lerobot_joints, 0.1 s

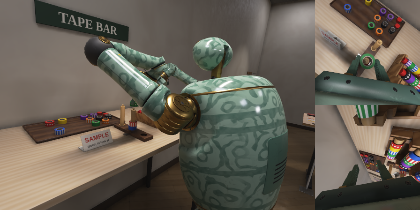R joints 104 28 -58 69 -110 90 80, 699 -92 187, 29 67 -69, -83 -18 -53, 52. L joints 146 32 -101 125 -124 121 81, 471 159 166, 41 29 -87, 57 -82 -1, 41. Torso joints 170. Base. Camera -224 604 345, 74 -63 -22, -63 -77 8
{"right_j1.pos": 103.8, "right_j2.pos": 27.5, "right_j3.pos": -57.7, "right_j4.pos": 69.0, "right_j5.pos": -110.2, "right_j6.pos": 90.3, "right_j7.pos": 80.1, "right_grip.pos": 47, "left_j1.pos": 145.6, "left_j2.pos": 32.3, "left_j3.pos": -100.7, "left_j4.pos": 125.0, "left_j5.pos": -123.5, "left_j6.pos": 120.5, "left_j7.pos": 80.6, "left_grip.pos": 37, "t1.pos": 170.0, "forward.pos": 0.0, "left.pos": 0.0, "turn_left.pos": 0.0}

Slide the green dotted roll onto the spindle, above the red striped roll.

{"right_j1.pos": 103.8, "right_j2.pos": 27.5, "right_j3.pos": -57.7, "right_j4.pos": 68.9, "right_j5.pos": -110.2, "right_j6.pos": 90.3, "right_j7.pos": 80.0, "right_grip.pos": 47, "left_j1.pos": 144.5, "left_j2.pos": 32.2, "left_j3.pos": -101.1, "left_j4.pos": 125.7, "left_j5.pos": -124.4, "left_j6.pos": 120.0, "left_j7.pos": 81.9, "left_grip.pos": 33, "t1.pos": 169.9, "forward.pos": 0.0, "left.pos": 0.0, "turn_left.pos": 0.0}
